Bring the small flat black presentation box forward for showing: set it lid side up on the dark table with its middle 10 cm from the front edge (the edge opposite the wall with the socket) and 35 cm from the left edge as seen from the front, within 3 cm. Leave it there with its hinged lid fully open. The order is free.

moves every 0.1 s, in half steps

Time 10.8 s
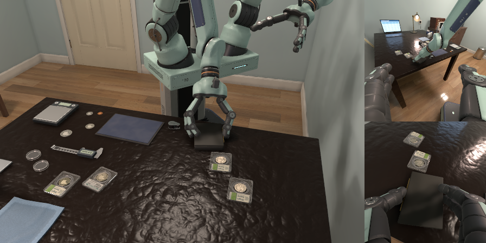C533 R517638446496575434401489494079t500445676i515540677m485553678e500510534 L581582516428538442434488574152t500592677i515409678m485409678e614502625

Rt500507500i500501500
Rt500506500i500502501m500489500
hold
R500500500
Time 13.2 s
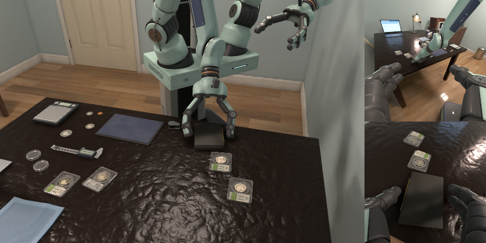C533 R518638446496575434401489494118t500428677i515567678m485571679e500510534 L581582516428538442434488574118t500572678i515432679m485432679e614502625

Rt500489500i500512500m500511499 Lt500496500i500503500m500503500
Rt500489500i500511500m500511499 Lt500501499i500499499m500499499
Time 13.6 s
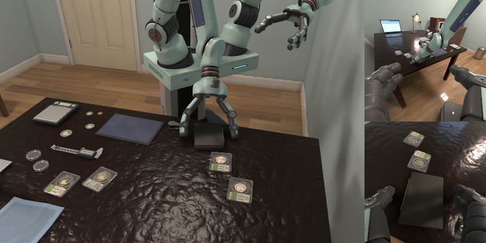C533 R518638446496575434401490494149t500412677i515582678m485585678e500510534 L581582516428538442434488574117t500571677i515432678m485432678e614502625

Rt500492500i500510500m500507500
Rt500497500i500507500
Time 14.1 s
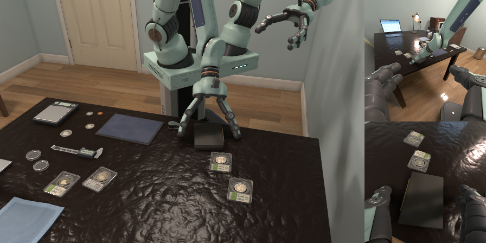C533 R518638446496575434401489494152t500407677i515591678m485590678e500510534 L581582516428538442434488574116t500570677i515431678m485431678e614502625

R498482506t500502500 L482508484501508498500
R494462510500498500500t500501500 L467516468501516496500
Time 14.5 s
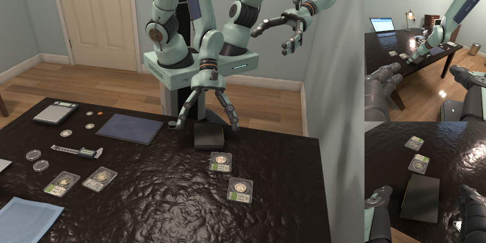C533 R516630449498575434401490491152t500409677i515591678m485591678e494505539 L574586510423540450442489581116t500570677i515431678m485431678e615504615

R468452512495478493500 L441530446502526494500
R473470506494474492500 L447528448501524493500
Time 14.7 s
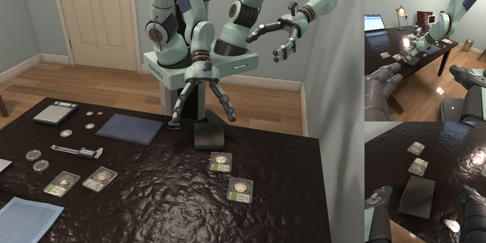C533 R513625450505574433402492484152t500409677i515591678m485591678e482502542 L568589505419543459450489586116t500570677i515431678m485431678e615507605

R476480503492474493500 L455526455500520494500
R479484503494478495500 L458522460500516494500
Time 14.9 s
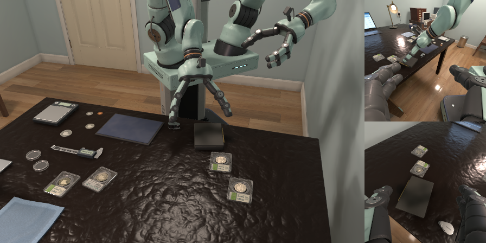C533 R510622450513572432404494474152t500409677i515591678m485591678e472501542 L562592500417545466457490590116t500570677i515431678m485431678e614510596

R479486503495478493500 L464520466500514494500
R480486501495480493500 L465518467500512494500
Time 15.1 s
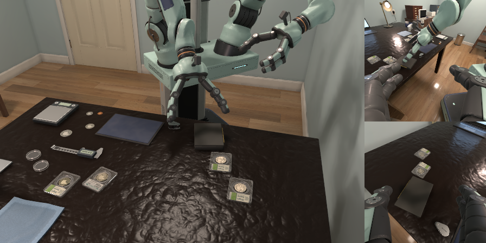C533 R509621451520570432406495467152t500409677i515591678m485591678e464501543 L558594496417546470462491592116t500570676i515431678m485431678e612513591

R480490501495482493500 L468518469500510497500
R485492502497484495500 L473516473500508497500
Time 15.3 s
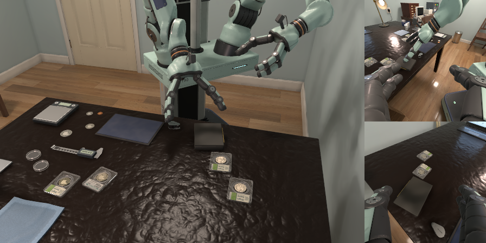C533 R506620451527568432408497461152t500409677i515591678m485591678e458502544 L555596493416548474466491594116t500570677i515431678m485431678e611515586

R483494501495484496500 L477514475498506496500
R483494501495484496500 L476514476498506496500
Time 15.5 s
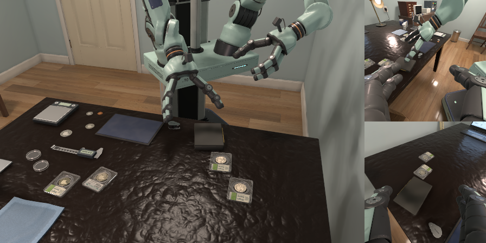C533 R505619451531567433410497456152t500409677i515591678m485591678e454502544 L552598490416549476469492595116t500570676i515431678m485431678e610517582

R484494500495486496500 L476516476500506497500
R486494501495486496500 L474514475500504497500
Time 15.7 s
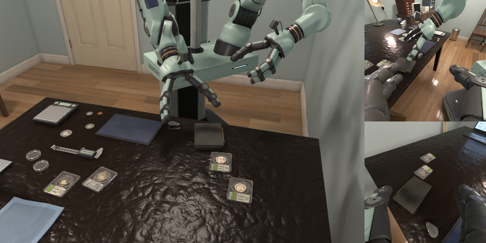C533 R503618451536565433413498451152t500409677i515591678m485591678e451503545 L549600487416550478471493595116t500570677i515431678m485431678e608519579

R486496501495484496500 L476514476498504496500
R484498500498484496500 L476516476498502496500
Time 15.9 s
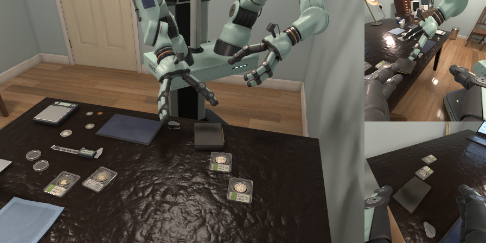C533 R501618451540564434416498446152t500409677i515591678m485591678e449503545 L547601485416551480472493596116t500570677i515431678m485431678e607521576

R484498500498484496500 L477516475498502496500
R483498501495484496500 L474516475500502494500
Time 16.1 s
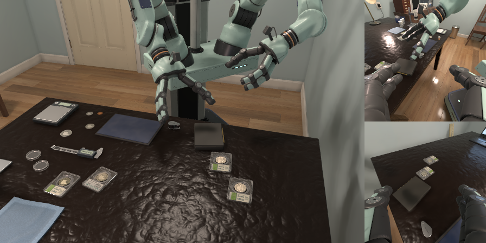C533 R500618451545563436419499442152t500409677i515591678m485591678e447504546 L544603482417552480473494596116t500570677i515431678m485431678e605522573

R482500500494482495500 L471518472500498494500
R482500500495480493500 L468520469498496496500e470510476
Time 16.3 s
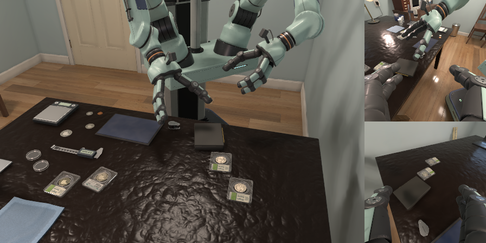C533 R498617451550560438423499437152t500409677i515591678m485591678e445505545 L541605479418554480473495596116t500570677i515431678m485431678e602524570

R479500500497480495500 L468522467497496495500
R474502499494474495500 L461528460497490492500
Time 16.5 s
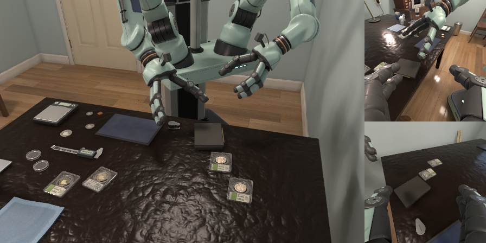C533 R496617451556558441427500431152t500409677i515591678m485591678e443506544 L537607476419555479472496596116t500570677i515431678m485431678e599525567

R469506496491468492500 L454536452498480490500
R467510498492464491500e472532459 L453538451498472490500
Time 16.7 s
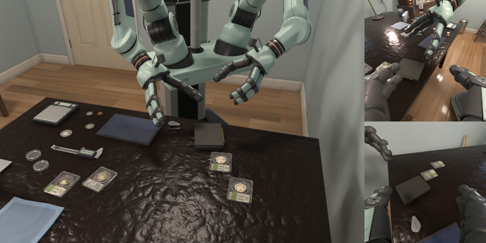C533 R493618451564555446436499423152t500409677i515591678m485591678e442508541 L533611470423558473466498594116t500570677i515431678m485431678e594526565

R469512496492464491500 L459532459498468490500
R471514496491464489500 L467526468497466492500
